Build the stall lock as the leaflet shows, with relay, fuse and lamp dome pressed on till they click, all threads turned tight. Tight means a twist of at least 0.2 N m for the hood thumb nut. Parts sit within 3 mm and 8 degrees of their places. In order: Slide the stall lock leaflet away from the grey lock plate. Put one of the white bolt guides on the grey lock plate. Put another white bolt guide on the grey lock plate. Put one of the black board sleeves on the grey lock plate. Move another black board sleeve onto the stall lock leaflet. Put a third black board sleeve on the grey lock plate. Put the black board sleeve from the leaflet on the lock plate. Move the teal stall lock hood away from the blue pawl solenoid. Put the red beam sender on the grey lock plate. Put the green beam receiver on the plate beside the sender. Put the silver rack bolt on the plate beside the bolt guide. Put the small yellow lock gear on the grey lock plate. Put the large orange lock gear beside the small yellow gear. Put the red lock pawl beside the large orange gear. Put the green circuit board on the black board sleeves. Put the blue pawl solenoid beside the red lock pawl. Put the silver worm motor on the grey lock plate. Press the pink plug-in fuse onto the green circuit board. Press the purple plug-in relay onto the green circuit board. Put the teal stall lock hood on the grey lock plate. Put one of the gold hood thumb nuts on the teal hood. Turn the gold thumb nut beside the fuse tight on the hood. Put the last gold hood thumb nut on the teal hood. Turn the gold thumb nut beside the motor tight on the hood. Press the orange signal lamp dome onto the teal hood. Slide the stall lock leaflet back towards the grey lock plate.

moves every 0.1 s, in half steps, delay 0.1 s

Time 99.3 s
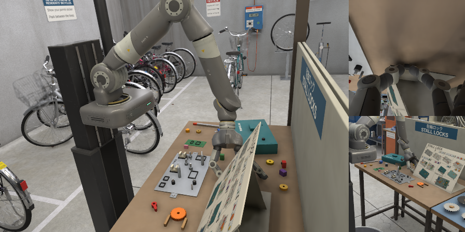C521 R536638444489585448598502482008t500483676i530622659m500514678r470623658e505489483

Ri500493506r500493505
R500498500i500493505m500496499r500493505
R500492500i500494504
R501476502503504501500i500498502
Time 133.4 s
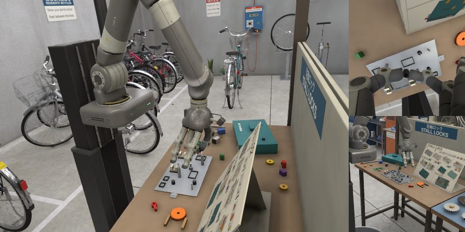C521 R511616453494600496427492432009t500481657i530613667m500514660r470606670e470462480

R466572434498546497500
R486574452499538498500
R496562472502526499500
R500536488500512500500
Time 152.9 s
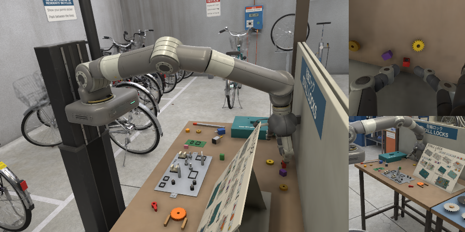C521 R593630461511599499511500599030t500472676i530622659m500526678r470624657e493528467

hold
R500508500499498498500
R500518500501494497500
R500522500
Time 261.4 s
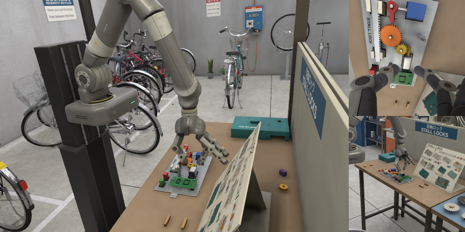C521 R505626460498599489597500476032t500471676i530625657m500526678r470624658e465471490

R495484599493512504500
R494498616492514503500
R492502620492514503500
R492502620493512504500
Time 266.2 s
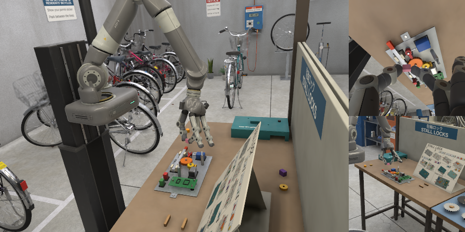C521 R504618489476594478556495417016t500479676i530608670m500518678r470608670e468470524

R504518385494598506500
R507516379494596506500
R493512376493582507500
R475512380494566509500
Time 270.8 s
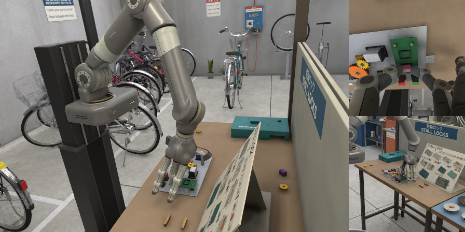C521 R491633445480597515450503413014t500480676i530608670m500517678r470608670e478485483

Rt500534481i500495503r500495503
Ri500495503r500494503
Rt500533482m500449465r500496502
hold
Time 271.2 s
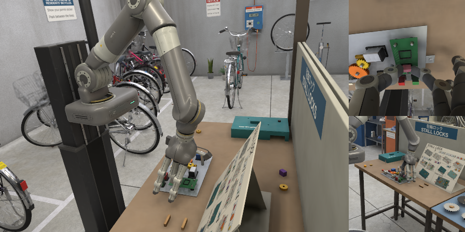C521 R491633445480597515451503413013t500481675i530602673m500517678r470602673e478485484

R500500500r500497501
R500502500498500501500
R500508500
R500512500i500499500r500497501
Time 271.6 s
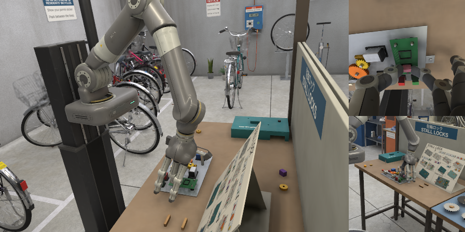C521 R491633445479597514451502413013t500481675i530600674m500517678r470597675e478485484

R500514500
R500518500
R500522500i500497501m500449466
R500526500
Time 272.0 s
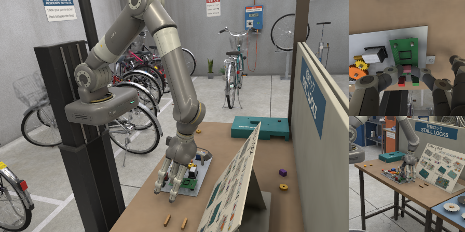C521 R491634445479597514451502413013t500481675i530599674m500517677r470595676e479485484

R500530500i500496501
R500532500
R500534500
R500532500
R500526500
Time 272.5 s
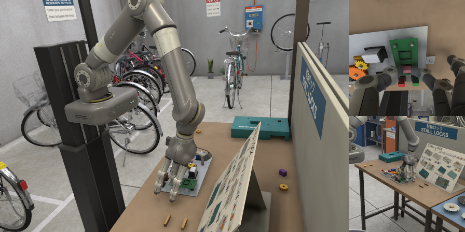C521 R491634445480597514451502413013t500481674i530595676m500517677r470595676e479486484

R500520500
R500512500
R500504500
hold
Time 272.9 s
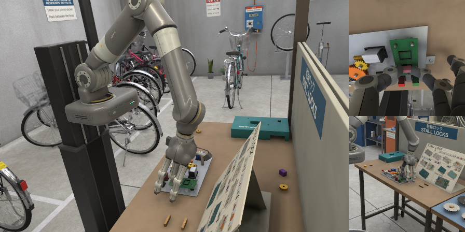C521 R491634445479597514451502413013t500481674i530595676m500516677r470595676e479485484

hold
R500502500
R500500500
R500496500
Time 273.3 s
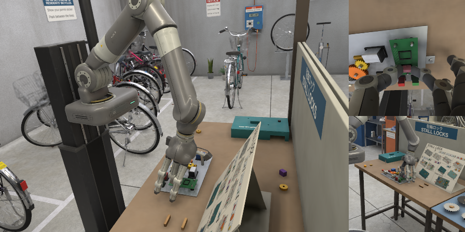C521 R491634445479597514451502413013t500481674i530595676m500516677r470595676e479485484

R500494500
hold
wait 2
R500502500
R500504500
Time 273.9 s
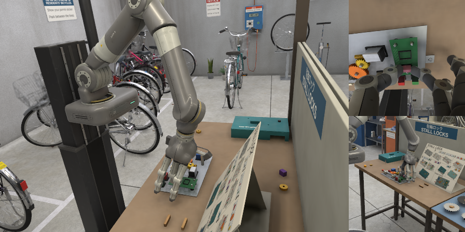C521 R491633445479597514451502413013t500481674i530595676m500517677r470595676e478485484

R500504500
R500504500
hold
hold
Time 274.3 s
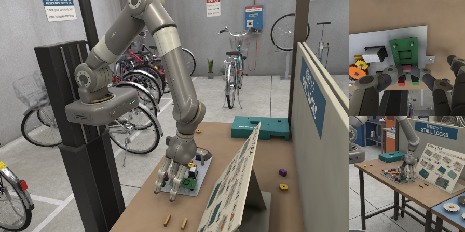C521 R491634445479597514451502413013t500481674i530595676m500517677r470595676e478485484

hold
hold
hold
hold
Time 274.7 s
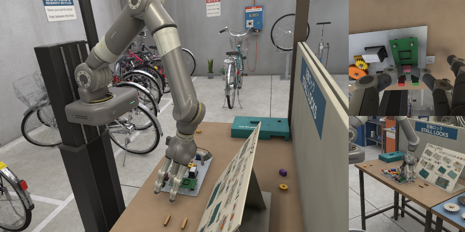C521 R491634445479597514451502413013t500481674i530595676m500517677r470595676e478485484

hold
hold
hold
hold
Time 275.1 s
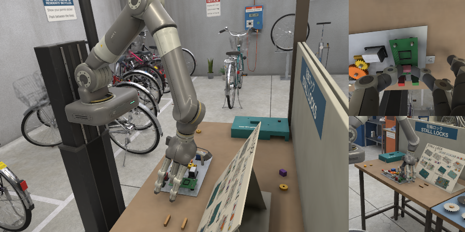C521 R491634445479597514451502413013t500481674i530595676m500517677r470595676e478485484

hold
hold
hold
hold
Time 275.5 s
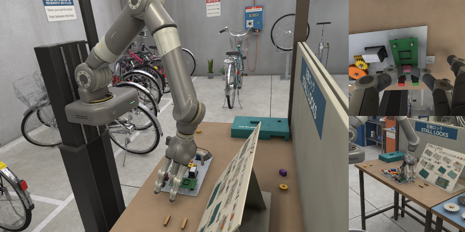C521 R491634445479597514451502413013t500481674i530595676m500517677r470595676e478485484

hold
hold
hold
hold
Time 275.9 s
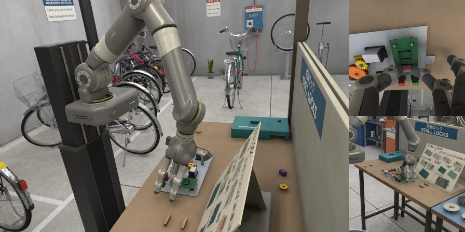C521 R491634445479597514451502413013t500481674i530595676m500517677r470595676e478485484

hold
hold
hold
hold
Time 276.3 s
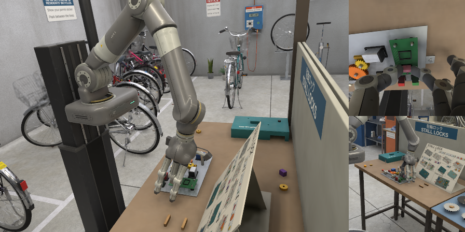C521 R491634445479597514451502413013t500481674i530595676m500517677r470595676e478485484

Rt500529486m500455473
Rt500513495m500479491
Rt500499500m500500501
Rt500498500m500501500
Rt500497500m500502500
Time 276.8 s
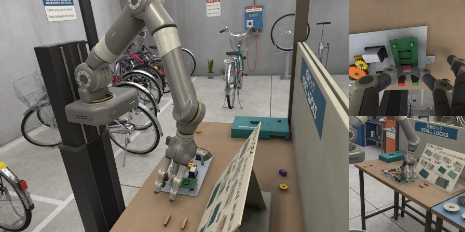C521 R491633445479597514451502413015t500479675i530595676m500517678r470595676e478485484

Rt500497499m500503499
Rt500492500i500512494m500510500r500512494
Rt500491501i500520489m500511500r500520489
Rt500494501m500511500r500520488
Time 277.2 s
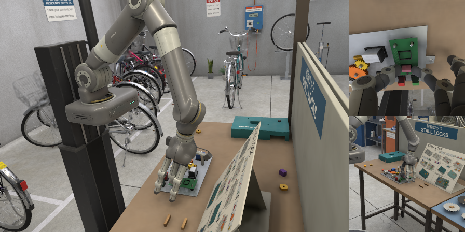C521 R491634445479597514451502413023t500475674i530597675m500521677r470597675e478485484

Rt500498501i500518488m500507500r500517488
Rm500501501r500512491
Ri500509493m500498501
R500498500m500497500r500504496
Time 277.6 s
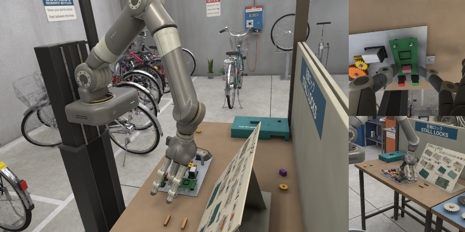C521 R491634445479597514451502413039t500470676i530620661m500531678r470620661e478485484

R500492500i500503497m500497500
R500484500r500501499
R499466498500498500500m500499500r500503497
R500446496500494500500r500503497
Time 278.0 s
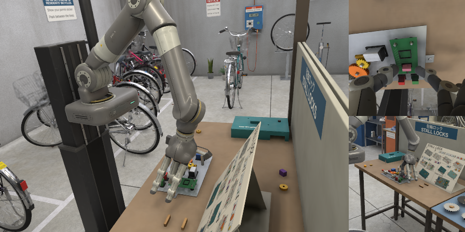C521 R491632444479597514451502413035t500470676i530624657m500528678r470620661e478484484

R514432510501472497500r500505496
R530432535502446499500r500503497
R549452561501424502500
R565478582499408503500r500505496
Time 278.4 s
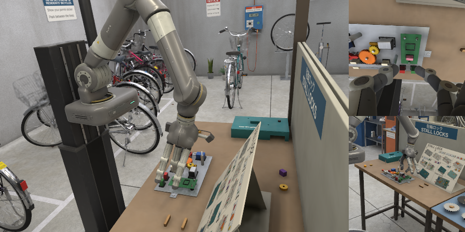C521 R494618447478597510471503404035t500470676i530625657m500528678r470621660e471475491

R577496581498400501500r500505496
R583502573498398501500
R591504553500398500500
R601506535499398498500r500501499
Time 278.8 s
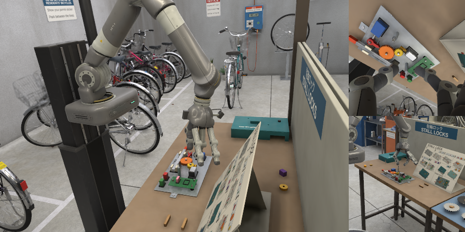C521 R510616464477597491543502410035t500470676i530625657m500528678r470624658e472473504

R604506516501398497500
R605504504501400497500
R602502489501400497500
R596500479502400496500
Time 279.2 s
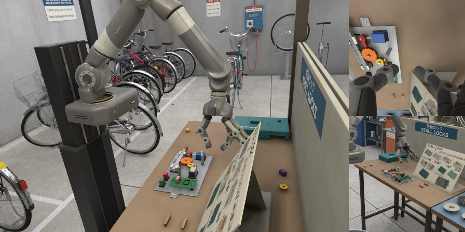C521 R533617468491597478594502467035t500470676i530625657m500528678r470625657e476477505

R592498469503402498500
R588498462503406498500
R583502458503412498500
R578508459503420498500
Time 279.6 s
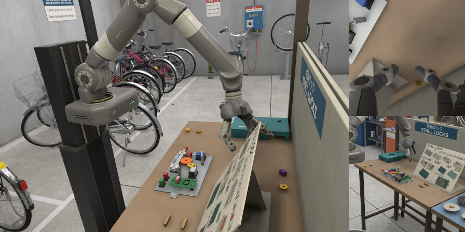C521 R554617463508597479591501541035t500470676i530625657m500528678r470625657e479481494

R577514460502424499500
R575518461502426499500e508566414
R573522462503430501500e509578415
R568524461503432501500e514586426
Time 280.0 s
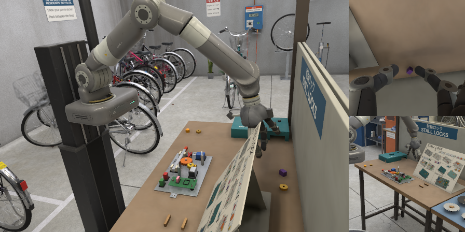C521 R572619456517598488551501586035t500470676i530625657m500528678r470625657e481493476

R560528468503430501500e511596429
R554530472500428500500e506606432
R537534476500436500500e511592457
R516538487501448502500
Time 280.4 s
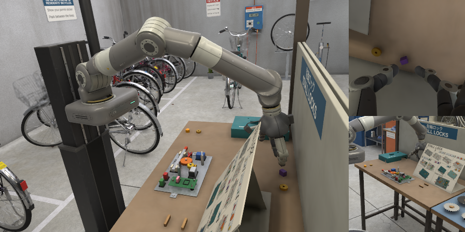C521 R586625450518598500500500600035t500470676i530625657m500528678r470625657e484515461

R504528500500466500500
R501512502499486498500
hold
R500500500500500500500
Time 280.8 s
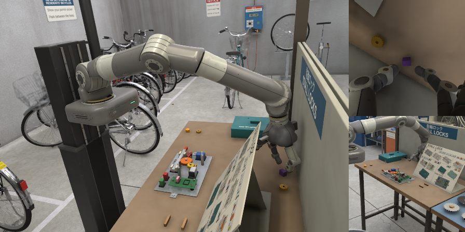C521 R588631448517598505473500596035t500470676i530625657m500528678r470625657e486524459

R500500500
hold
R498504501500504500500
R498514501500510500500
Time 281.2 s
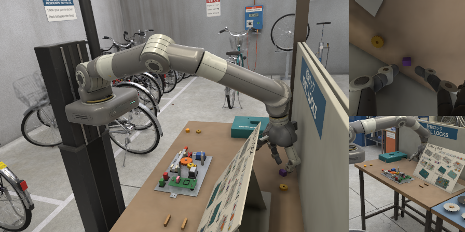C521 R588631448517598505473500596035t500470676i530625657m500528678r470625657e486524459

R498522501500510500500
R500522500
R500520500
R500518500
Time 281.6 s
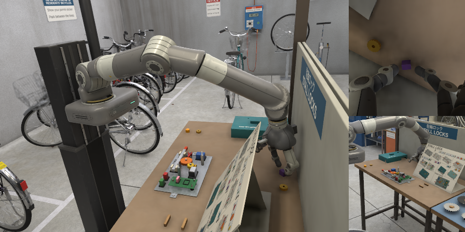C521 R588635448517598504478500598035t500470676i530625657m500528678r470625657e487526459

R500514500
hold
hold
hold
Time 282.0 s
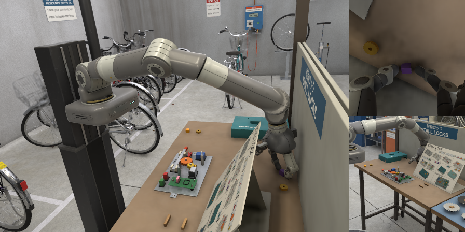C521 R588638448517598504478500598035t500470676i530625657m500528678r470625657e487528459

hold
Rt500505500m500495500
hold
Rm500495500
Rt500505500m500495500
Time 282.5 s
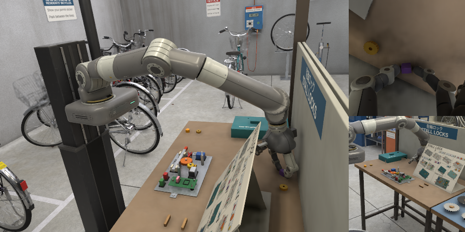C521 R588638448517598504478500598027t500474676i530625657m500524678r470625657e487528459

Rt500505500m500495500
Rm500495500
Rt500499500m500499500
Rt500502499i500498502m500495498r500498502
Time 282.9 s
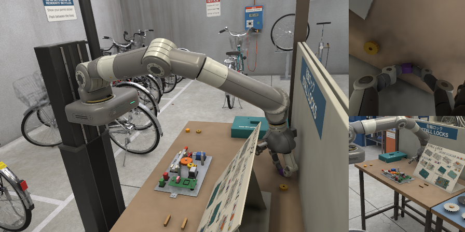C521 R588638448517598504478500598020t500477676i530625657m500520679r470625657e487528459

Rt500503499i500494505m500494498r500494505
Rt500505499i500493506m500494498r500493506
R500492500500502500500i500492506r500493506
R498466501500506500500i500492506r500492506
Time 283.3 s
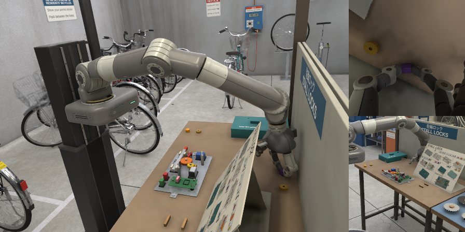C521 R588638448517598504478500598019t500477676i530619661m500519678r470619662e487528459

R492444503502514499500i500492506
R472440511504540500500i500493505r500497502e481414519
R451446520506564501500i500492505r500496502e481390541
R434454531505578504500r500496503e485384565
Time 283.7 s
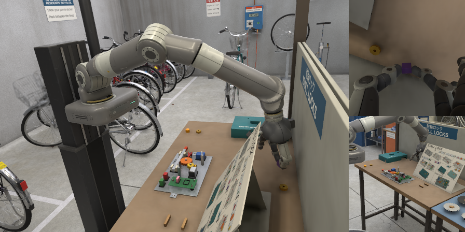C521 R584627450518598502501498600019t500478676i530610668m500519678r470613667e485517461

R420466538504582507500r500495503e487392582
R412472540505586508500r500495503e483406580
R408474545507588507500r500498501e478420573
R408476553507590507500r500498501e476430573
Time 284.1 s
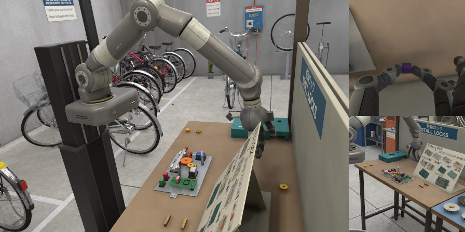C521 R566619458514599496560495580019t500478676i530606670m500519678r470607670e481492476

R408480560505590508500e474438574
R405486564504590507500
R402492559503594505500
R398498549503598505500
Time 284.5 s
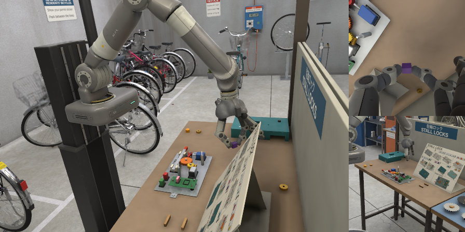C521 R545615470507599492597495522019t500478676i530606671m500519678r470606671e474478492

R399506532504600502500
R407512510503598501500
R414512477504598500500
R422510446503598498500
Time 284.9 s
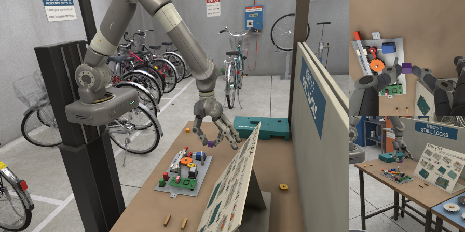C521 R523617475501600492586496449019t500478676i530606671m500519678r470605671e468470504

R432508418502596496500
R441508402500592496500
R446510394497592495500
R449516399497592495500
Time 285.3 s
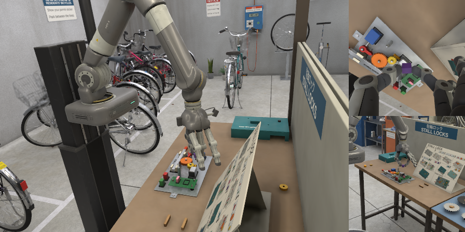C521 R508618456499600494528494404019t500478676i530606671m500519678r470605671e466469500

R456530424497590499500
R462544453498584501500
R476550485498566501500
R486542500498544501500
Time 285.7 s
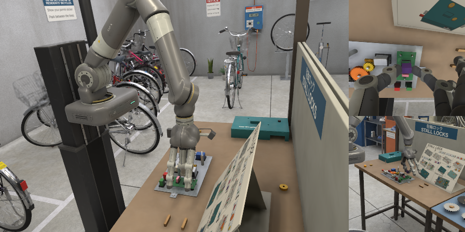C521 R499626442496600494463493407019t500478676i530606671m500519678r470605671e472475495

R493524504498520501500
hold
hold
hold
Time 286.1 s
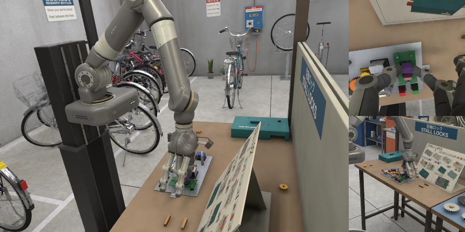C521 R498631442494600494450492414019t500478676i530606671m500519678r470605671e477479495

R501500502498490501500
R499500503497482502500
R499500503498486501500
hold
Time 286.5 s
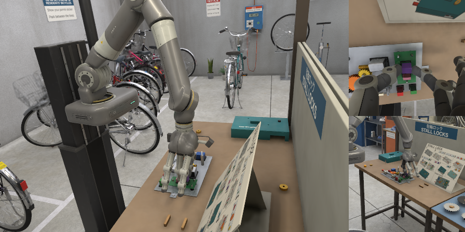C521 R498631443494600492457491410019t500478676i530606671m500519678r470605671e476479495

hold
hold
R500500500499500498500
R500502500498500497500
